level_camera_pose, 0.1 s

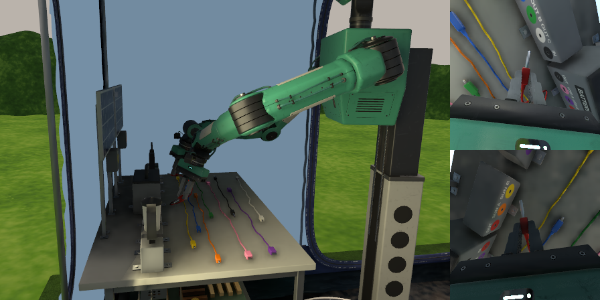R -213 423 1563, -36 93 1, 62 23 75, 13. L -146 425 1259, -36 93 -11, -83 -27 48, 13. Base. Camera 509, 0 20 98, 100 -2 0
R447606641464593501562523575013 L464606565464593489417473548013 B500500500

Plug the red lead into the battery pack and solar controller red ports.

R448604640462592491550529582000 L463606572459591498426468559000
